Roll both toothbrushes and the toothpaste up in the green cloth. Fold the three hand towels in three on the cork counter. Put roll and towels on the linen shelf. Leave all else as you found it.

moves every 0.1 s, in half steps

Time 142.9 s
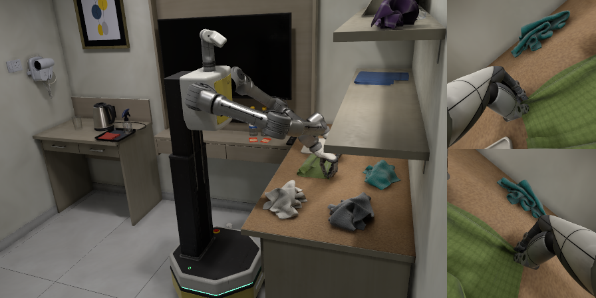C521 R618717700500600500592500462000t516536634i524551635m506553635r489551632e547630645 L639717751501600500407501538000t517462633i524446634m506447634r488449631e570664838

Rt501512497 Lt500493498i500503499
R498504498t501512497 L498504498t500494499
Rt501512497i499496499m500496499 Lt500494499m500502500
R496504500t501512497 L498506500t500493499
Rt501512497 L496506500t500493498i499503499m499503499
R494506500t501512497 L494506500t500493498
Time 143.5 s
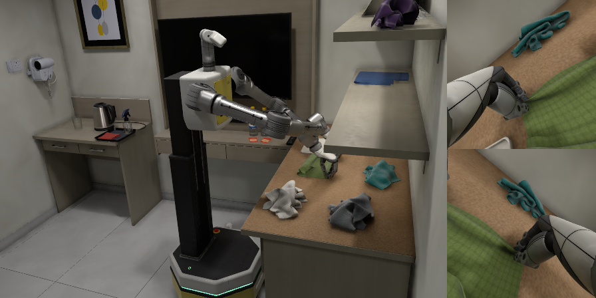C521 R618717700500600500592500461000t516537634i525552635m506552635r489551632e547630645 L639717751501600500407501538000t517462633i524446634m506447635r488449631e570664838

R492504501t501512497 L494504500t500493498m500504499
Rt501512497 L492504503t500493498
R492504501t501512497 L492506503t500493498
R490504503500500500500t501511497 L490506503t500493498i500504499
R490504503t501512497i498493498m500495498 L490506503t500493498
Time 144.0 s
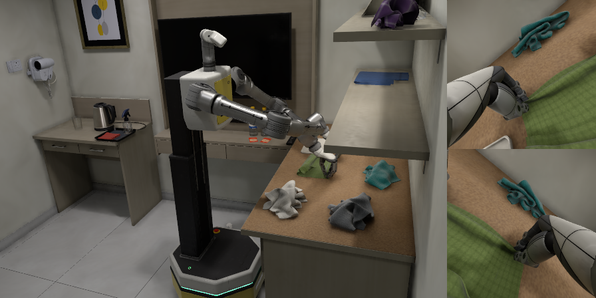C521 R617717700501600500592499461000t516538635i525553635m506553636r489551632e546630645 L639717751501600500407501538000t517461633i524447634m507448635r488449631e570664838

R490504501t501512497 L490506503t500493498
R490504501t501512496 L490506503t500492498
Rt501513496 L490506503t500492498
R492504503t501513496 Lt500492498
R492504503t501513496 L492506503t500492498i499504499
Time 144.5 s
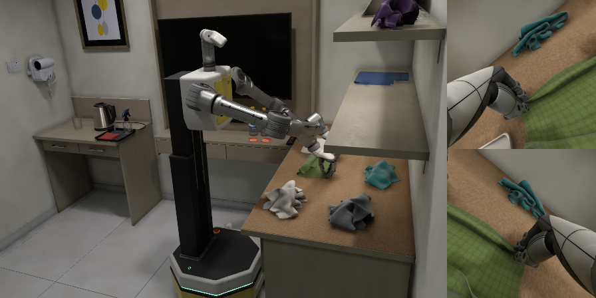C521 R616717700501600500592499461000t516538635i525552635m507553636r489551632e546629645 L638717752501600500407501538000t517461634i525447634m507447635r488449631e569664839

R492504503t501513496 L492506503t500492498
R492504501t501513496 L492506503t501492498
Rt501513496 L492506501t501491497i499505498m499505498
R494504500t501513496 L492504501t501491497
Rt501513496 Lt501491497
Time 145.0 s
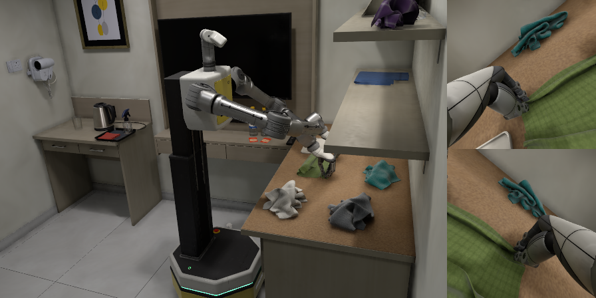C521 R616717701501600500592499462000t516538635i525552635m507553636r489551632e546629645 L637717752501600500407501538000t517461634i525447635m506448635r488449631e569664840

Rt501513496 Lt501491497
Rt501513496 L496506500t501491498
Rt501513496 Lt501491498
Rt501513496 Lt501491498
Rt501513496 L496504500t501491497
Rt501513496 Lt501491497
Rt501513496 Lt501491497
Rt501513496 L496506500t501491497
Rt501513496 Lt501491497
Rt501513496 Lt501491497
Rt501513496 L496504500t501491497
Rt501513496 Lt501491498
Rt501513496 Lt501491498
Rt501513496 L496506500t501491497
Rt501513496 Lt501491497
Rt501513496 Lt501491497
Rt501513496 L496504500t501491497
Rt501513496 Lt501491497
Rt501513496 Lt501491497
Rt501513496 Lt501491498
Rt502519494i497491496m499493497 Lt501485495i498508497m500506498
R496502500t503525491i496487495m499492496 Lt502479492i497511495m499508496
R494502500t503526490 Lt502478491
R494500498t503526490i497487494 L494502500500502502500t502478491
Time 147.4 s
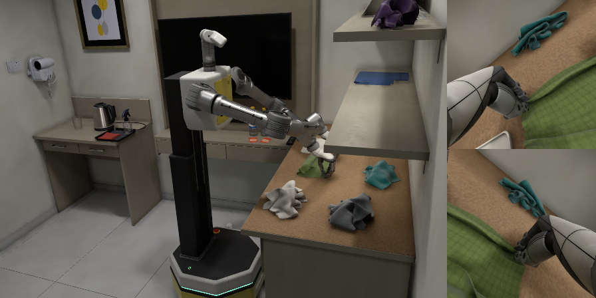C521 R615717701501600500592499462000t517539635i524553635m506552636r489551632e546629645 L637717752501600500407501538000t517461634i525447635m506449635r488449631e569664840

R494498498t503525490m500492496 L494500500t502479492
R496496500t503525490 L494498500t502479492
R494494500t503524490 L494494500t502479492
R492490501t503524491 L492490503t502479492
R490486501500500498500t503524491 L492486503500500498500t502479492
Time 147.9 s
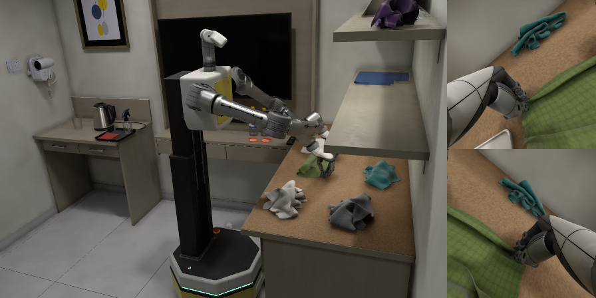C521 R614716701500600500592500461000t517539634i527551635m508553636r489551632e546629644 L636716753500600500408500539000t517460634i525447635m505449635r488449631e569664841

R488482503498500496500t503524491 L490482503500500496500t502479492
R486478503498500494500t503524491 L486478505498500494500t502479492
R482476503497500492500t503524491 L484476507497500492500t502479492
R482476503497500492500t503524490 L484474505497500492500t502479492
R480478503495500492500t503524490 L482476505497500492500t502479492
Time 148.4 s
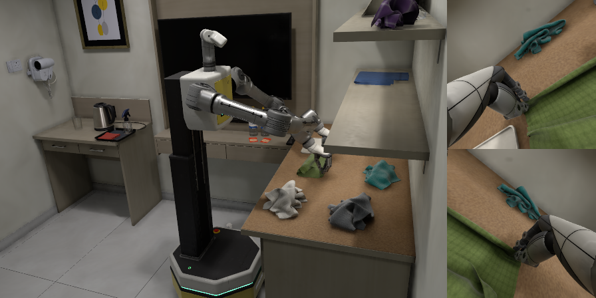C521 R612711702505600498592495462000t517540635i527551635m508553636r489551632e546626642 L634712754505600498408505538000t517460634i525447635m505449635r488449631e566663844

R480480505495500492500t503524490 L482478507497500492500t502479492
R480482505497500492500t503524491 L482482507497500492500t502479492
R479482508498500494500t503524491 L482482507497500492500t502479492
R477482508498500494500t503524491 L479484508495500492500t502479492
R475482508495500492500t503524490 L477482510495500492500t502479492
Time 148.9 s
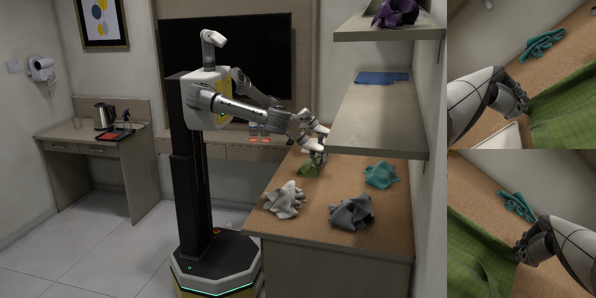C521 R607706704512599495592487462000t517540635i527551635m508553636r489551632e546624642 L629706756512599495409513538000t517460634i525447635m505449635r488449631e562664849

R475484508497500492500t503524490 L475484510497500492500t502479492
R471486508497500492500t503524490 L475484510497500492500t502479492
R471486508495500492500t503524490 L473488510497500492500t502479492
R469488508495500492500t503524491 L473488510497500492500t502479492e479500520
R471490510495500492500t503524491 L473490512497500492500t502479492e479500520
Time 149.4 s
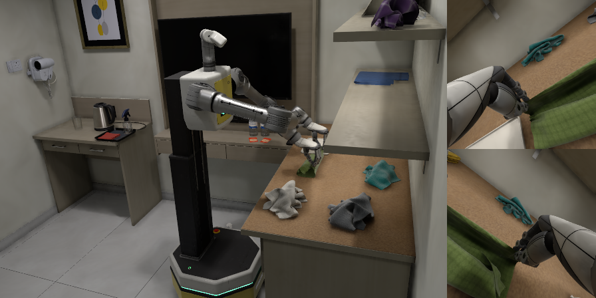C521 R601703706519598492590479462000t517540634i527551635m508553636r489551632e547623642 L623703758519598492410521538000t517460634i525447635m505449635r488449631e556665854

R469494510497500492500t503524491 L473492512497500492500t502479492e475504518
R471498510495500490500t503524490e507502514 L473496510495500490500t502479492e471510516
R471500508495500490500t503524490e509496519 L473500510495500490500t502479492e467512515
R471502510495500490500t503524490e512492523 L473502510497500490500t502479492e467512515
R469502510495500490500t503524490e512496525 L471502510497500490500t502479492
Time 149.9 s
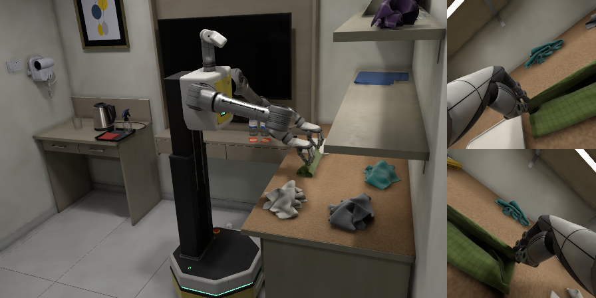C521 R595702709526596489588471463000t517540634i527551635m508553636r489551632e549623646 L618702761526596489411528537000t517460634i525447635m505449635r488449631e548667858

R469504510495500490500t503524490e514494529 L471506510495500490500t502479492
R469506510495500490500t503524491e512500529 L471508510495500488500t502479492
R471506510495500490500t503524491e513500533 L473508510495500488500t502479492
R471506508495500490500t503524490e513500533 L475506510497500490500t502479492
R473506508495500490500t503524490e513500535 L477508510497500490500t502479492
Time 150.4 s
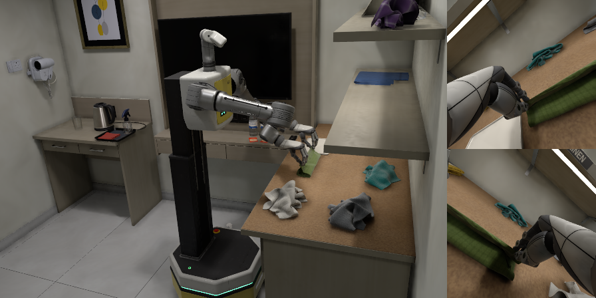C521 R588703712535593486586462465000t517540635i527551635m508553636r489551632e552622654 L611704763535593485415538535000t517460634i525447635m505449635r488449631e537670861

R475508508495500490500t503524490e511504535 L477508510495500490500t502479492
R476510506495500490500t503524490e509506533 L479510508495500490500t502479492
R478512506495500490500t503524491e509506535 L479512508495500490500t502479492
R478514506495500490500t503524491e509506541 L481516507497500490500t502479492
R480514505495500492500t503524490e509502545 L481516507497500490500t502479492
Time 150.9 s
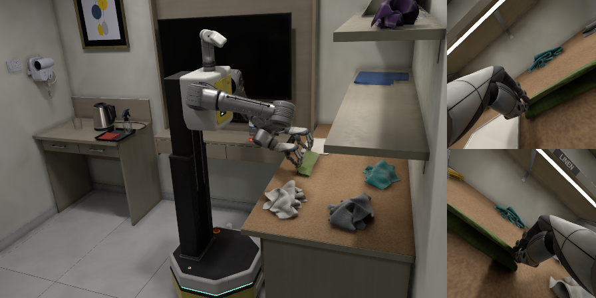C521 R583706714543589482582454466000t517540634i527551635m508553636r489551632e555623664 L606706765543589482418546534000t517460634i525447635m505449635r488449631e526674863

R480514505497500492500t503524490e507504544 L482518507497500490500t502479492
R482516505497500492500t503524490e505510536 L484518505495500492500t502479492
R484516503498500494500t503524490e502512530 L486516505498500494500t502479492
R488514501498500496500t503524490e502506528 L488514505t502479492
R490512501t503524490e502502528 L490514503500500496500t502479492
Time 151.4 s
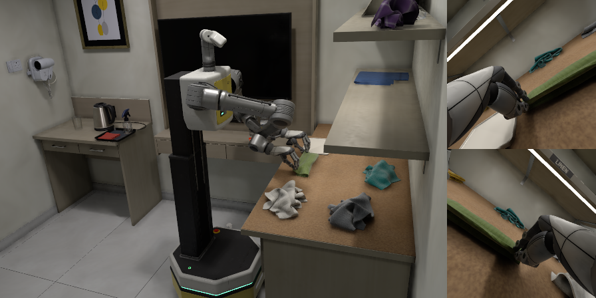C521 R579710715549585480579447468000t517540634i527551635m508553636r489551632e556625673 L602710767548585480421552533000t517460634i525447635m505449635r488449631e517677863

R490512501498500498500t503524491e502502526 L492516503t502479492i496512495
R490512503t503524491e502504524 L492514503498500498500t502479492
R492510501500500498500t503524490e502502522 L494512502t502479492
R494508500t503524490e502498522 L496508500500500498500t502479492
R498504498t503524490e501496516 L498504500t502479492
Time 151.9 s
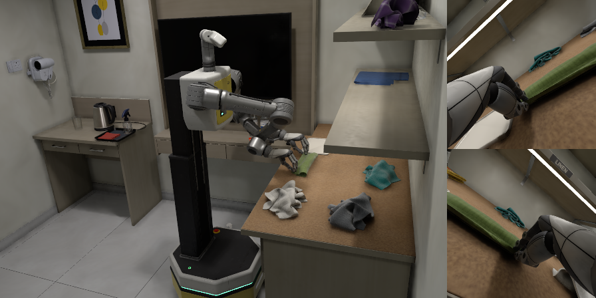C521 R577714716550584480578446468000t517540634i527551635m508553636r489551632e557625679 L601714768550584479422554532000t517460634i523446635m505449635r488449631e513678862

Rt503524490e500498506 Lt502479492
Rt503524490 Lt502479492
Rt503524490 Lt502479492
Rt503524491 Lt502479492
Rt502521492i495491496m498494496r500502500 Lt502482493i499511495m501505497r500498501
R496498498500500502500t501510496i498500499m499503498r500508500e503490508 L498498500500500502500t500492497i500500499m501495499r500491501
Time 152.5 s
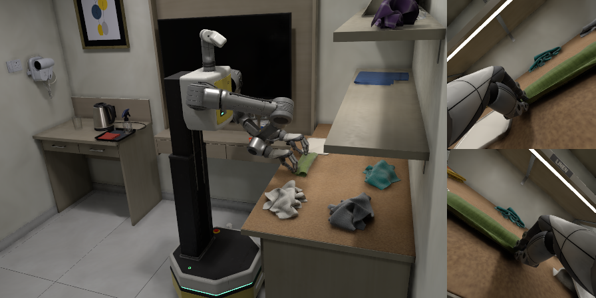C521 R577714716550584480578446468000t517540634i525553635m507553636r489552631e557625680 L601714768550584479422554532000t517460634i525446635m506448635r488447631e512678862

R496498498502500506500t499497499i500513501m499515501r500515500e505480510 L498498500502500506500t499504500i501488500m501488500r500485501
R496498500505500510500t498491500i501516500m500512500r500512500e505476510 L500498500505500510500t498509501i500485500m500484501r500484500
R498498500505500512500t498488501i499516500m500512500r500508500 L500498500505500512500t498512502i500486500m500486501
R496498500505500514500t499493501i499508500r500506500 L496498500505500514500t499506501i500493500m500493500
R496498498505500516500i499502500m500503500 L494498498507500516500i500499500
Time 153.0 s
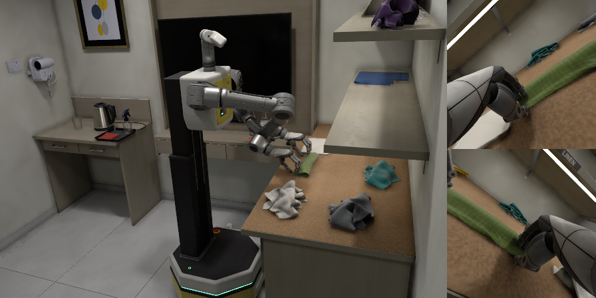C521 R577714716542589483582455466023t515531634i525571635m507570635r489569631e558620680 L601714768542589482418545534023t515469634i525429635m506430635r488430632e518676863

R496498500507500518500t500501500i500499500 L494498498507500518500
R496498500507500518500t500501500 L496498500507500518500
R496498500507500516500 L494498500507500516500
R494500500507500518500 L492498501507500518500
R492500503509500519500e495494464 L490500501509502519500
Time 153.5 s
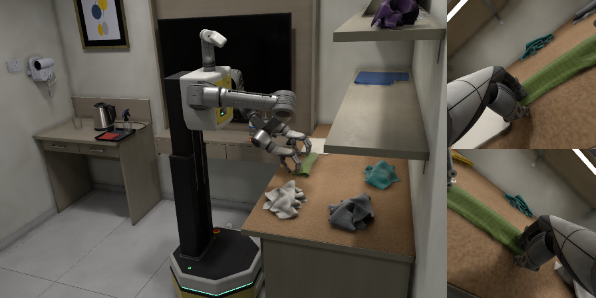C521 R575715717528595488588470464022t515531634i525570635m507570636r489570631e558616674 L599715769527595488412530536022t515469634i525431635m507430635r488429632e527672865

R490500503509500519500e495496454 L490500503510502521500
R488504501510500521500 L488502503510500521500
R486504503510500521500 L486502503510500521500
R486504505510500521500 L484502503507500519500
R484502505507500518500 L484500505507500518500
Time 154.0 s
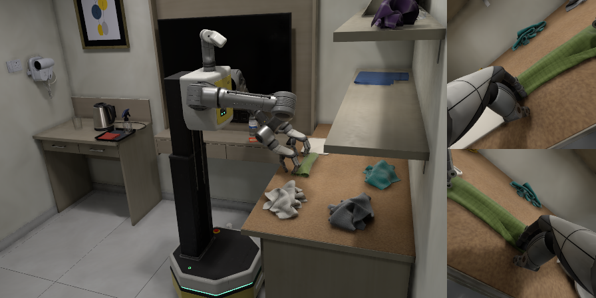C521 R572716718511599495592488462022t515531634i525570635m507570636r489570631e557614665 L596716770511599495408512538022t515469634i525431635m507430635r488429632e536667865

R484500505505500514500 L484498505507500514500
R482500505505500510500 L482498505505500510500
R480500505505500508500 L479498508503500508500
R478498506502500506500 L477498508502500506500
R478498506502500506500 L479498508502500506500e505488508
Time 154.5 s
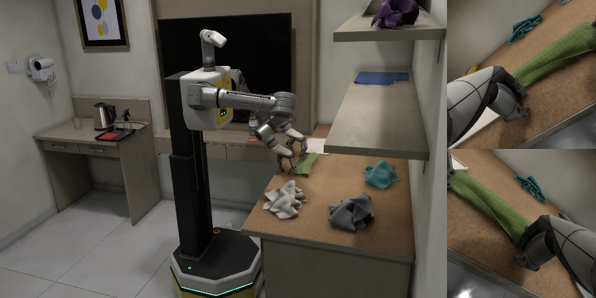C521 R567716720502600499592498462022t515531634i525570635m507570636r489570631e556614663 L590716772502600499408502539022t515469634i525431635m507430635r488429632e538665866

R480498505 L482498505
R486498505 L486498503502500502500
R492494501500500502500 L490494501
R495486492 L496484498
R501474484e501466488 L500474498
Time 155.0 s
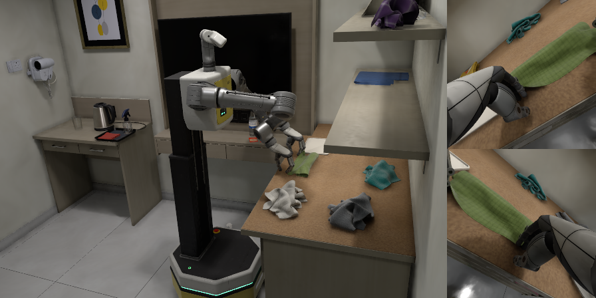C521 R565715720500600500592500461022t515531634i525570635m507570636r489570631e556613663 L588715773500600500408500539022t515469634i525431635m507430635r488429632e538663867

R502464480e501454488 L502464496
R502458478e499452484 L502458494
R502456476 L504456494
R502460478 L502460494
R501470482 L500470496
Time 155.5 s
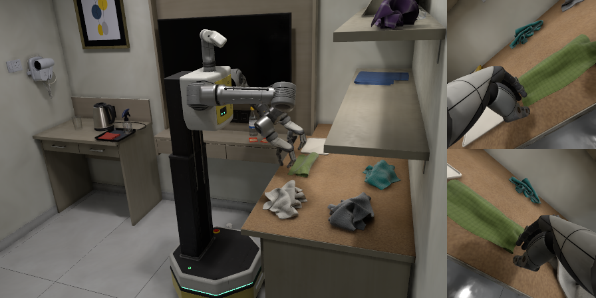C521 R566705714500600500592500462022t515532634i525570635m507570636r489570631e556602658 L589705772500600500408500539022t515469634i525431635m507430635r488429632e543660867

R499482490 L500482498
hold
R498498498
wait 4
L496498498
hold
hold
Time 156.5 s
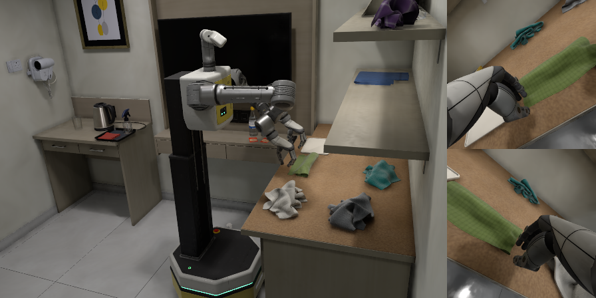C521 R567703713500600500592500461022t515532634i525570635m507570636r489570631e555600657 L589704772500600500408500539022t515469634i525431635m507430635r488429632e544659867

L498498498
hold
R498498498
R497496492
R495492482
R493488466
R492482450
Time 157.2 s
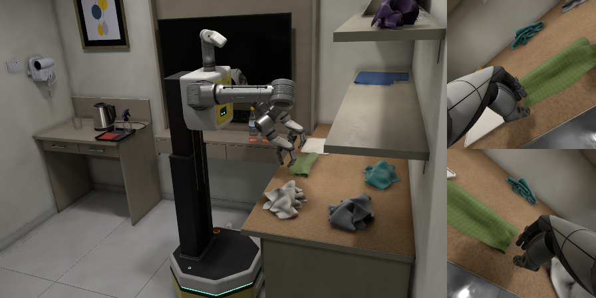C521 R566702709500600500592500461022t515532634i525570635m507570636r489570631e554598654 L589704772500600500408500539022t515469634i525431635m507430635r488429632e544660867

R489478437
R488474427
R486472419
R485470413
R485468409
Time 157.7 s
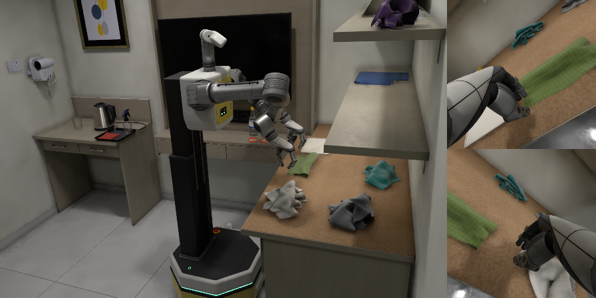C521 R563695689500600500592500462022t515531634i525570635m507570636r489570631e545588637 L589704772500600500408500539022t515469634i525431635m507430635r488429632e544659867

R485466405
R485466405500500500500e428444427
R485468409e425446433
R486470415e425452441
R486472423e426458449
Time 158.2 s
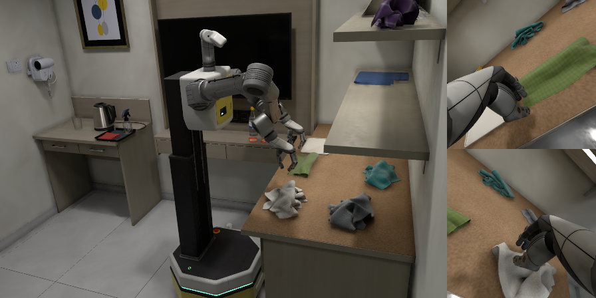C521 R560687666500600500592500462022t515531634i525570635m507570636r489570631e526575618 L589704772500600500408500539022t515469634i525431635m507430635r488429632e544659867

R489476433e435464461
R492480444
R493484460
R494490474 L498498500
R497496488
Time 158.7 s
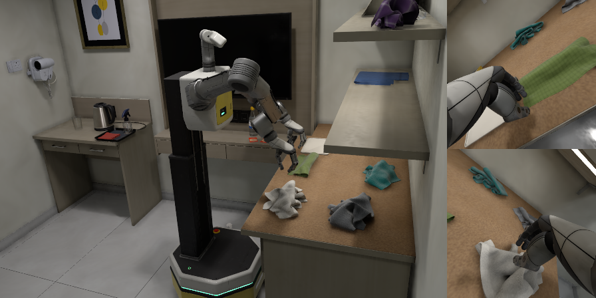C521 R558683655500600500592500462022t515532634i525570635m507570636r489570631e513569611 L589704771500600500408500539022t515469634i525431635m507430635r488429632e544659867

hold
hold
R498498500
hold
R494500502502500502500
R485508509506502506500
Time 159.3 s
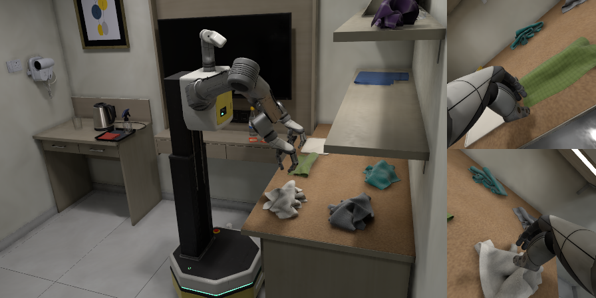C521 R558684655499600501592501462022t515532634i525570635m507570636r489570631e513568611 L589704772500600500408500539022t515469634i525431635m507430635r488429632e544659867

R473516518515504511500
R460524529523508516500
R451528542532512522500
R442528556540516525500
R437522571548518528500
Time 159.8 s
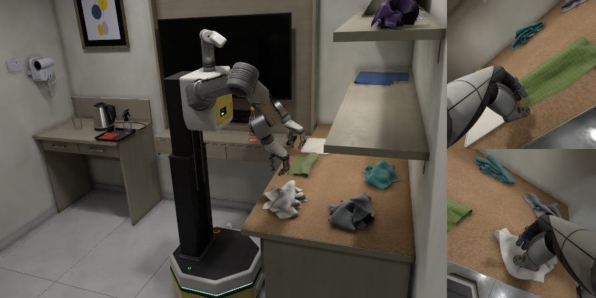C521 R549689663487597519588520457022t515532634i525570635m507570636r489570631e511573608 L589704771500600500408500539022t515469634i525431635m507430635r488429632e544659867

R438514585556524530500
R445500596565532531500
R461484601572540531500
R486464601580548526500
R515448589582558522500
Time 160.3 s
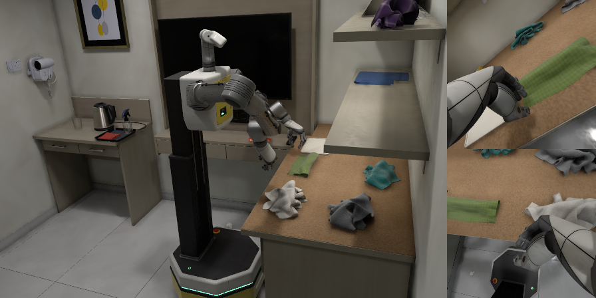C521 R537687691479562576562568461022t515532634i525570635m507570636r489570631e506583602 L589704772500600500408500539022t515469634i525431635m507430635r488429632e544659867

R545436569584568520500
R571428543584580518500e460556473
R585426516582590522500e460556477
R592428491582600528500e460562479
R600430472589608537500e462574481
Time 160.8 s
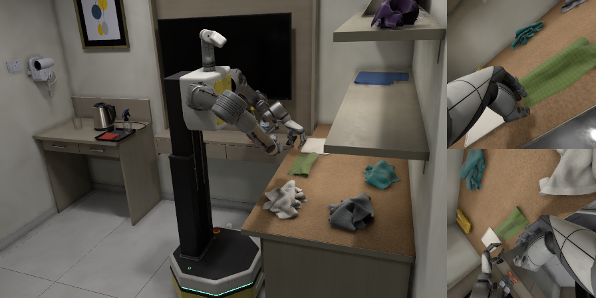C521 R557667701539498592527596490022t515532634i525570635m507570636r489570631e497595596 L589704771500600500408500539022t515469634i525431635m507430635r488429632e544659867

R609436450600614549500e465586485
R601452428610616556500e467596490
R581480406613616558500e465594493
R552516388611614560500e460594497
R519548380605614560500e456590499
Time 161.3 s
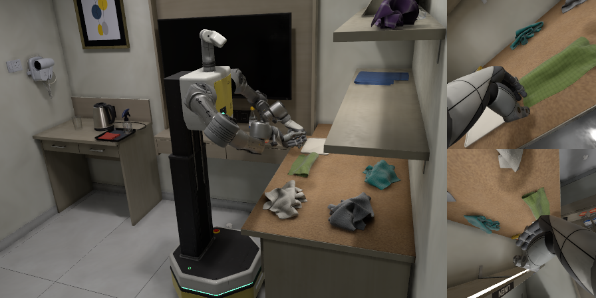C521 R583658677599489502507576564022t515532634i525570635m507570636r489570631e489616593 L589704772500600500408500539022t515469634i525431635m507430635r488429632e544659867

R485574385599612561500e452588504
R452592399591608561500e450580506
R426602417585606560500e446576508
R420588444580600552500e449572512
R449554468581592534500e457572517
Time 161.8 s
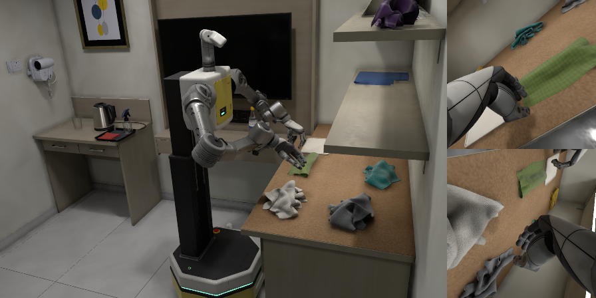C521 R570683651553562442554528579022t515532634i525570635m507570636r489570631e475635595 L589703771500600500408500539022t515469634i525431635m507430635r488429632e544659867

R489514485579582512500e467564518
R511494489574574498500e471558520
R515486489566568495500e473552520
R511486483558560494500e473548520
R508486479552554494500e473542518
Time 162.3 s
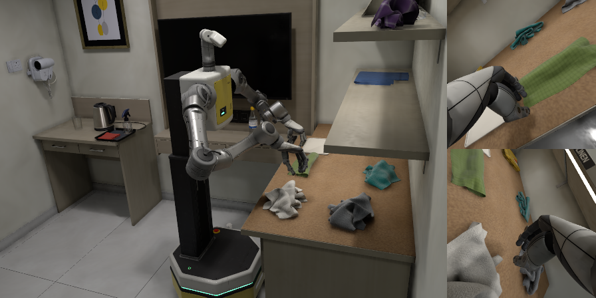C521 R569686649521592468591494541022t515532634i525570635m507570636r489570631e467649599 L589703771500600500408500539022t515469634i525431635m507430635r488429632e544659867

R506488479546546497500e475536516
R504488480538540497500
R503490484530532498500
R499492488522524496500
R499494492514516497500
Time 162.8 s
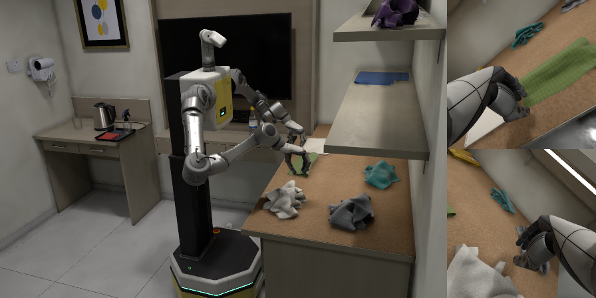C521 R570683645517599497599483499022t515532634i525570635m507570636r489570631e462655602 L589704771500600500408500539022t515469634i525431635m507430635r488429632e544659867

hold
R500498498502502500500
R498498500
hold
hold
hold
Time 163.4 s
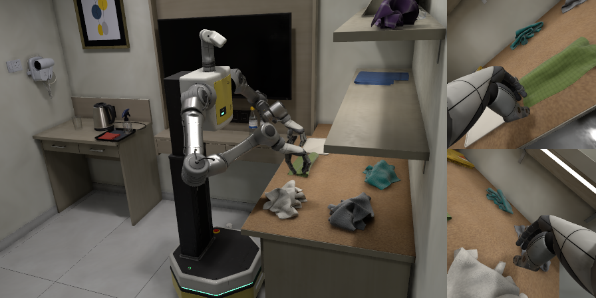C521 R570683644517599500598483495022t515532634i525570635m507570636r489570631e461656603 L589704771500600500408500539022t515469634i525431635m507430635r488429632e544659867

L500498494t500501500i500498500m500499500r500499500
L501496484t499505500i500495500m500495500r500495500
L504496472t499508500i500492500m500492500r500492500
L507494461498502500500t498510499i500490500m500490500r500490500
L509494453t498510499i500489500m500490500r500490500
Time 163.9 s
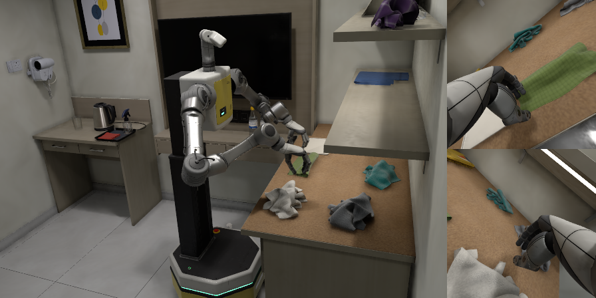C521 R570683644517599499598483495022t515532634i525570635m507570636r489570631e461656603 L591703765500600500408500539042t514478634i525420635m507420635r488419632e547663862

L510492447t498511500i500489500m500489500r500490500
L512492443500502498500t498510500i500490500m500490500r500490500e540524445
L512492443e540520445
L512494447498502498500
L510496451498502498500
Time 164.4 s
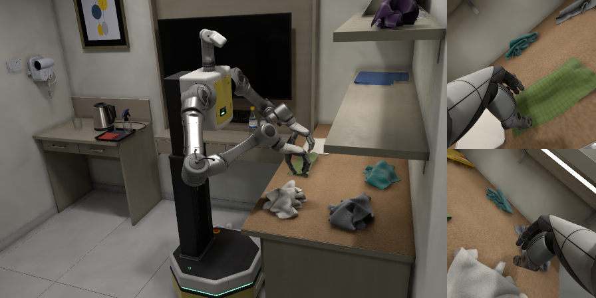C521 R570683644517599499598483496022t515532634i525570635m507570636r489570631e461656603 L594702751501600499409501540065t512489634i525409635m507409635r488408632e556669849

L509498459
L507500463500502498500
L507504465
L507508465498502498500
L508510467
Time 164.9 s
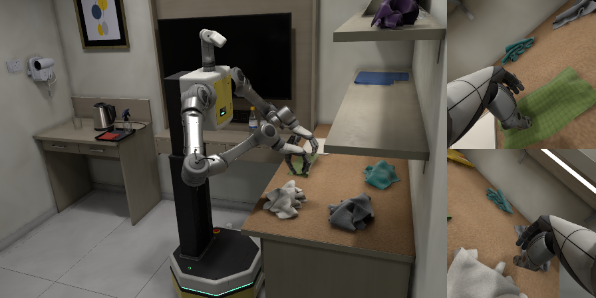C521 R570683644517599499598483496022t515532634i525570635m507570636r489570631e461656603 L597703741502600499409503542065t512490634i525409635m507409635r488408632e560673839

L506512471498502498500
L506514477
L505514484
L501514492
L498514496
